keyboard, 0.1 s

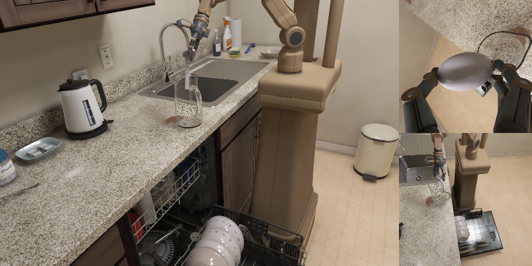R -56 257 1106, -38 79 -49, -7 50 86, 68, tips 0 -43 122, 10 47 123, -10 33 123. Camera 1288, -4 48 88, 100 7 0

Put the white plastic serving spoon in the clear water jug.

> a6 f12 w3 k1 e2 l2 x15
